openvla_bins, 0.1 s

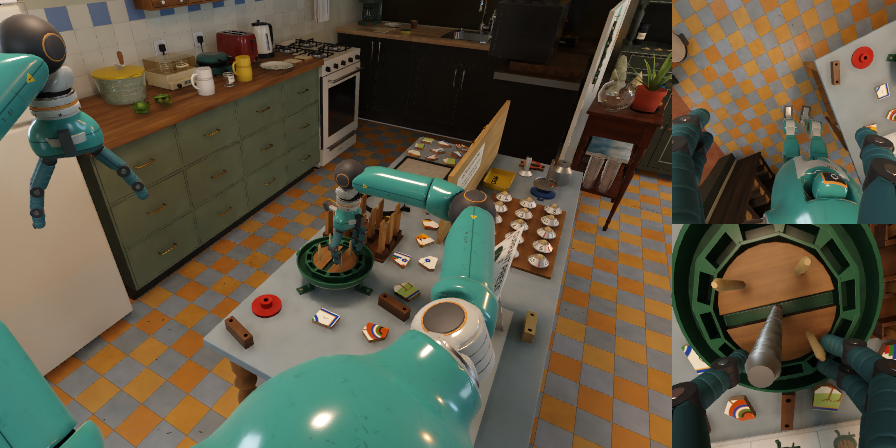R 29 75 1121, -1 82 57, 64 -43 64, 62, tips 0 -40 146, 12 41 147, -12 38 146. L -388 -33 659, -1 82 57, 86 -28 43, 126, tips 0 75 145, 12 -74 147, -12 -74 147. Base. Camera 803, 1 -82 -57

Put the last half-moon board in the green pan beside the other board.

128 128 128 128 128 128 163 128 122 128 128 135 128 128 134 128 128 128 128 128 128 128 255 128 128 128 128 128 128 128 128 128 128 128 128
